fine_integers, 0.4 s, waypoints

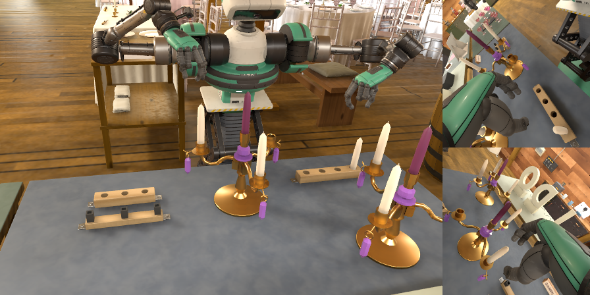R 377 -253 389, 14 9 -99, 83 53 17, 50, tips 15 14 125, 24 79 126, 6 79 125, -10 40 66, -21 39 59. L 432 290 291, 0 -1 -100, 6 100 -1, 45, tips 15 -17 124, 24 -77 125, 6 -77 125, -10 -40 66, -21 -39 60. Base. Camera 1386 -409 716, -85 21 -49, 22 97 4
37726,-25258,38898,14732,26748,2265,4986,1460,1430,12453,2429,7904,12590,629,7928,12542,-965,4015,6553,-2143,3912,5946,43205,28968,29102,-916,-31356,176,4514,1510,-1669,12422,2376,-7703,12539,612,-7661,12492,-976,-4027,6592,-2141,-3936,5999,0,0,0

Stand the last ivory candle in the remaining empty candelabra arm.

37726,-25265,38851,14732,26752,2249,5022,1469,1395,12451,2444,7837,12588,626,7865,12534,-970,4016,6557,-2097,3918,5885,42319,33616,18544,-699,-31309,-7,4540,1487,-1628,12446,2373,-7707,12537,614,-7644,12488,-980,-4016,6528,-2119,-3919,5943,0,-8,-3
